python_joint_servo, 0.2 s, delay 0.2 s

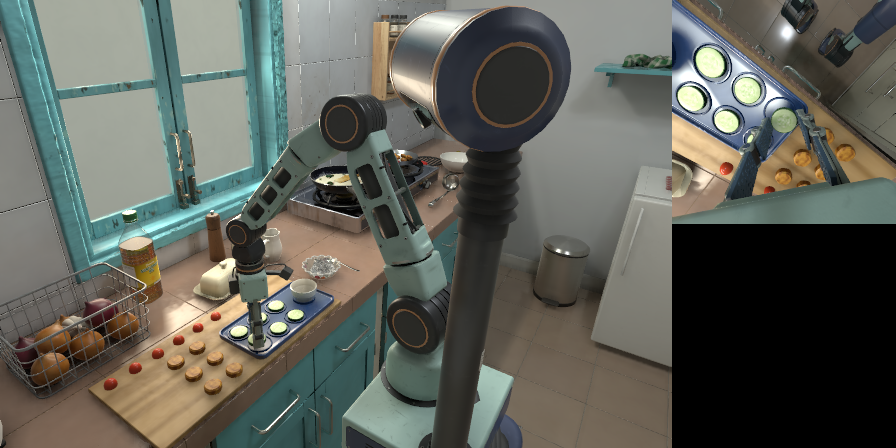R joints 7 23 13 119 -8 39 -42, 442 30 62, 0 0 -100, -80 60 0, 44. Torso joints 319. Base. Camera -209 618 750, 52 -74 -42, -82 -58 0
arm.servo_j([0.122, 0.396, 0.226, 2.079, -0.138, 0.680, -0.734])
arm.gripper.move(0.044)
torso.move(0.319)
base.move(0.000, 0.000, 0.000)

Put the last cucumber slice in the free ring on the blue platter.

arm.servo_j([0.135, 0.427, 0.216, 2.089, -0.148, 0.641, -0.747])
arm.gripper.move(0.049)
